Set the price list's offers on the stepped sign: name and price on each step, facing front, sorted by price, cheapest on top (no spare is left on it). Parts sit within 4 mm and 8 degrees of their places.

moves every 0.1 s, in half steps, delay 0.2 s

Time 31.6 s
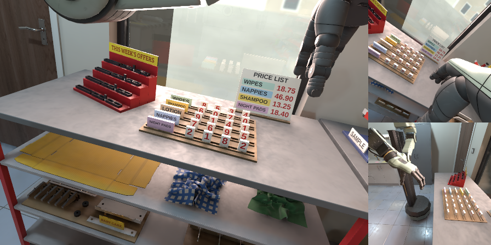C527 R555519341500600500535500594115t519487648i527625649m505626650r484626645e472496326

hold
Rm500498500
Ri497500500m500477498r500488501
Ri495500500m501448482r500451492
Ri493500499m502437455r502431465
Rm502456451r503443438
Rm502482467r504475447
Rm501496487
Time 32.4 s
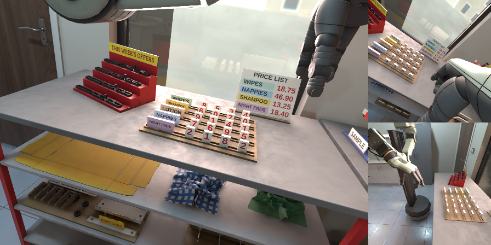C527 R555519341500600500535500594091t519487648i522623649m506570628r483573634e472496326

Rm500499492r500500492
Rm500500494
B500500496
B500500485
B500500470
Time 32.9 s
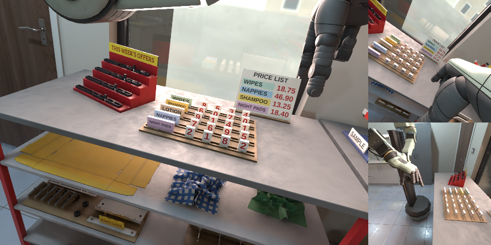C527 R555519341500600500535500594081t520487647i520621650m508553591r487548580e472496326

R500500496 B500500458
R500500493 B500500450
B500500447
B500500448
B500500455
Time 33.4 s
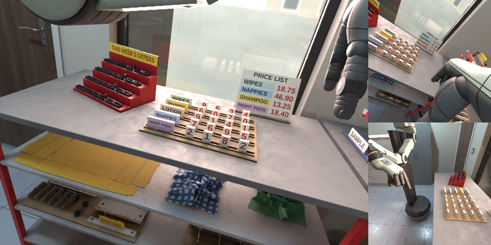C527 R556519319500600500546500589081t520487647i520621650m508553590r487548580e472496314

B500500464
B500500477
R500500503 B500500490
R500500506 B503500492
B508500482
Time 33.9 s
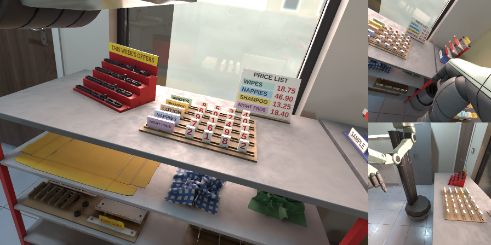C527 R552519291500600500559499581081t520487647i520621650m508553590r487548580e469496299

B512500467
R501500498 B516499456
B519499448
B520499445
R500500500 B520499444
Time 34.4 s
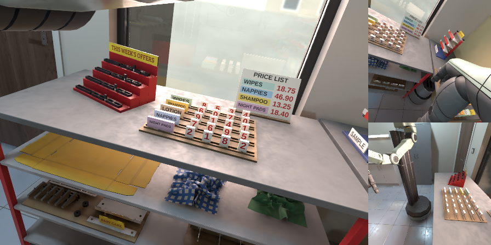C527 R552519279500600500566500575081t520487647i520621650m508553590r487548580e469496295

B520499446
B518499452
B515499461
B510500472
R499498502 B505500486
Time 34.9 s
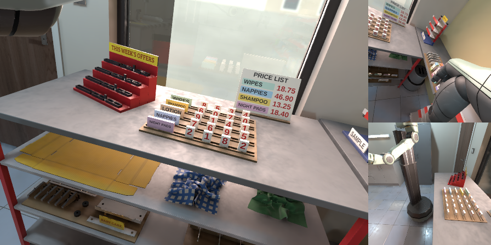C527 R546519253500600500579500561081t520487647i520621650m508553590r487548580e468496284

R498498504
hold
R499500502
hold
hold
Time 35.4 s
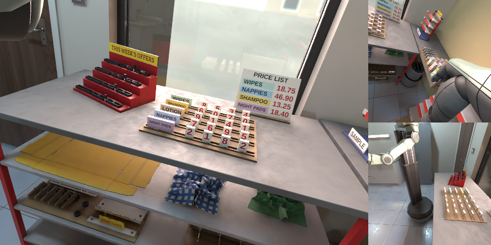C527 R543519244500600500583500555081t520487647i520621650m508553590r487548580e467496281

hold
hold
hold
R500508500e500508500
R500520500e500522500
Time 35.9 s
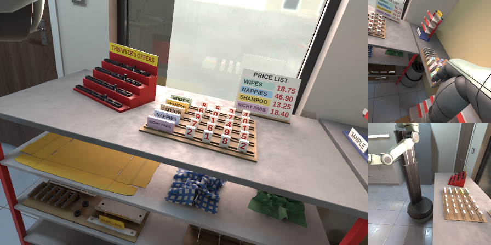C527 R543519245500600500583500555081t520487647i520621650m508553590r487548580e467496282

R500534500e500536500
R500546500e500544500
R500554500e499548502
R499552502e499548502
R499546502e499544502
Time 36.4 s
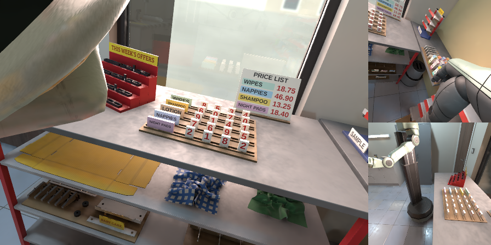C527 R543528244500600500583500555081t520487647i520621650m508553590r487548580e467503282

R500538500e500538500
R500534500e501536498
R500536500e500538500
R500536500e500538500
R500538500e500540500
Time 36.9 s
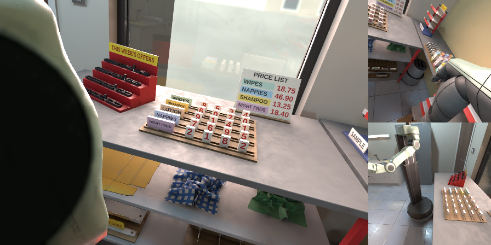C527 R543540245500600500583500555081t520487647i520621650m508553590r487548580e467515282

R499536502e501540498
R499526502e501534498
R500510500
hold
hold
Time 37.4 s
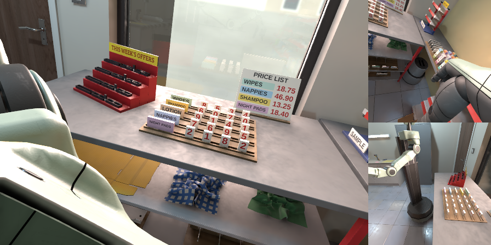C527 R543549245500600500583500555081t520487647i520621650m508553590r487548580e467526282

hold
hold
R505508515t500501500i500499500
R510514534500498500500t500504501i500496500
R517520554501496498500t500507501i500494500
R521526571503496499500t500509501i500495499
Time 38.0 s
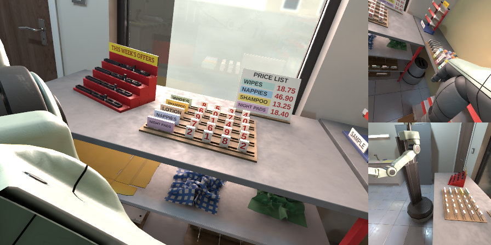C527 R543549246500600500583500555080t520487648i520619650m508553590r487548580e467527282

R523532587503494499500t500510500i500498498
R523532596503494497500t500511500
R519530601503492497500t500511500i500497499
R516528604505492498500t500511500i500493500
R511526604505492498500t500511500i500490500
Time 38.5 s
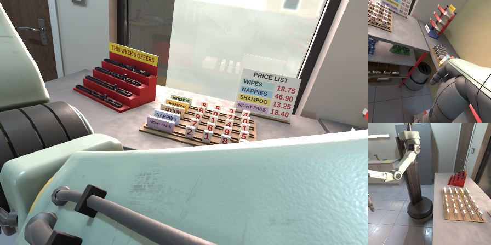C527 R548556263502600501581498559062t520500649i520609651m508553590r487548580e469539294

R509524605505492498500t500510500i500490500
R504520606505490498500t500510500i500490500
R500516606505490498500t500509500i500490500
R494512605505490498500t500509500i500489500
R489510606505490498500t500509500i500489500
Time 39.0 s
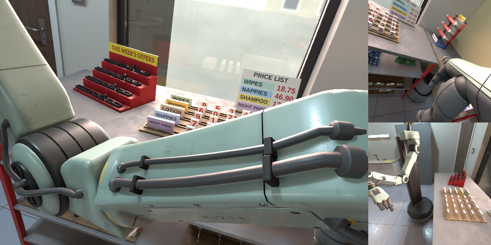C527 R553563295504600505576494565037t520518649i520596650m508553590r487548580e468551309

R487506607505490498500t500509500i501489500
R485504606505490498500t500504500i500494500
R483504605505490498500t500503500i500496500
R480502606506490496500i500497499
R480500606506488496500t500509498i501490498m500500498r500500498
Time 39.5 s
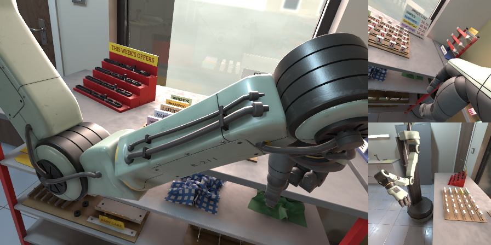C527 R550566325506599509569489572016t520531649i521580650m508552589r487548580e465561323

R479500604505488498500t500502500i500499500m500500501r499500500
R477500605505490498500t500504499i500498499m500499500r500500499
R477500605505490498500t500498501i499505501m500500501r500500501
R475500604507488499500
R475500604508488497500
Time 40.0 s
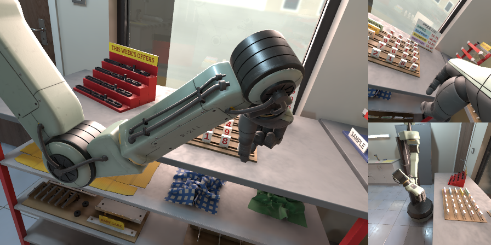C527 R545566355508599514561484578008t520536648i521575649m508552590r486548579e460567336

R475498604506490496500i500501500
R473498603505490498500
R473500603505488498500
R473500603506488496500
R473500603506490496500
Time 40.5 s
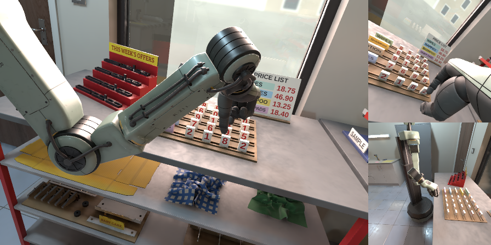C527 R538565384509598519552479583011t519534649i521577650m508552590r487548580e456571348

R471500603505490498500
R469502602505490498500
R469504602506490496500
R469504602506492496500
R469504602505492498500
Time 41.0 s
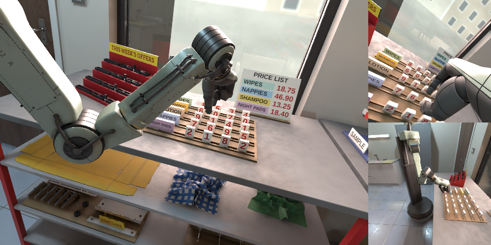C527 R531566413509597524543475587011t519534649i521578650m508552590r487548580e452573359

R467510601505490498500
R465514600505492498500
R463520597505492498500
R461528594504492495500
R458536591504492495500
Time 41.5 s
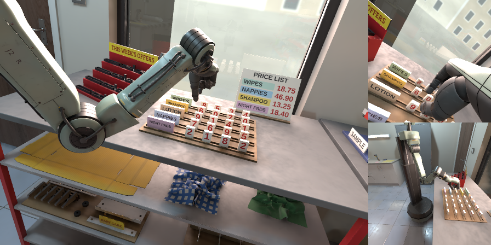C527 R522568442509595528535470589011t519534649i521578650m508552590r487548580e448573369

R456542586505494498500
R460544572504496500500
R465544559503496499500
R474536541
R483524525503498499500
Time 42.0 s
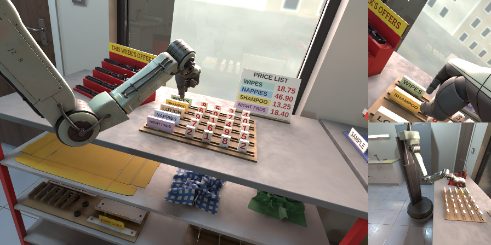C527 R511578466509594532529467590011t519534649i521578650m508552590r487548580e441575376

R493512512
hold
hold
R501500498
R501502498
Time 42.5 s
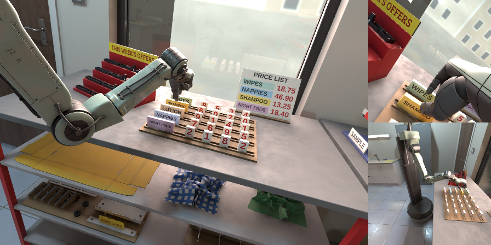C527 R507583473509594533527466590011t519534649i521578650m508552590r487548580e438576377

R500516500500502500500
R498530499
R498536499500502500500
R501532498t500503500i500499500
R501524498t500506500i500496500
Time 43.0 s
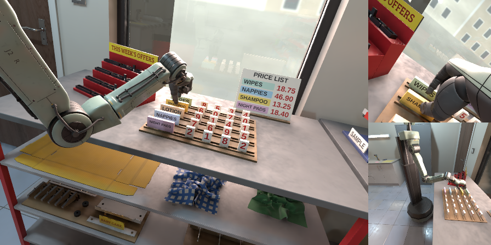C527 R507588473510594533528466590011t519534649i521578650m508552590r487548580e436576376

R500514500t500506500i500496500
R500506500t500506500i501495500
Rt500505500i501495500
Rt500505499i501495500
Rt500502499i500498499
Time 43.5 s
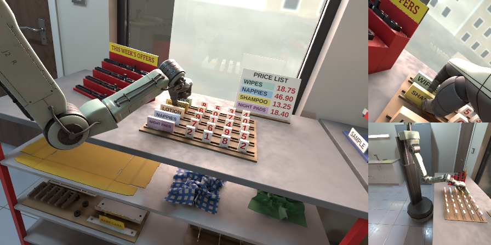C527 R507592473510594533528466590002t520542649i521573650m508552590r487548580e435577374

R500498500t500506498i500495498m500500497r500500498
R499482502t500507498m500499496r500500496
R497462501i501495499m500500496
R490440503500502500500t501507498m500500496r500500496
R481424505500504500500m500500496r500500497
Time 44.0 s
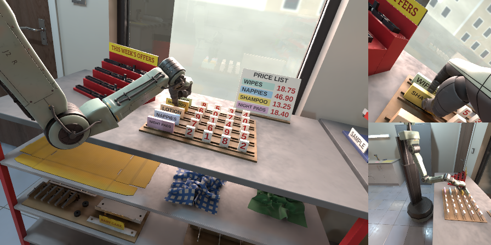C527 R507590473510594533528466590000t519543649i521571650m508552587r487548577e435577375

R465410512500506500500t501507498i501495498m500500496r500500497
R452406517498508499500m500500496r500501497
R440412521498508499500
R428420527499508502500m500501497r500501498
R419432534499510502500
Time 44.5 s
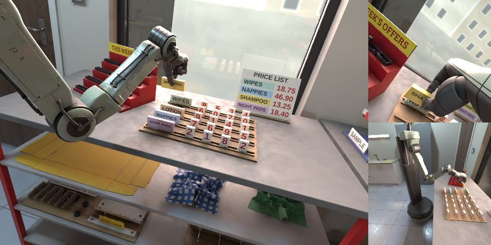C527 R498567476512594532533466588000t519544649i522571650m508553580r487549572e436575380

R413444538500510500500r500501498
R409458543500510500500
R407468548499510502500
R405478552497510501500
R405486554498510499500
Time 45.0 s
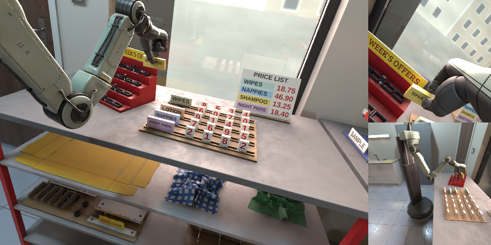C527 R477552485515594531541466585000t519544649i522571650m508554578r487550569e430573391

R405494558500510500500
R406500561500510500500
R408504562500510500500
R410508562500508500500
R413512564500508500500
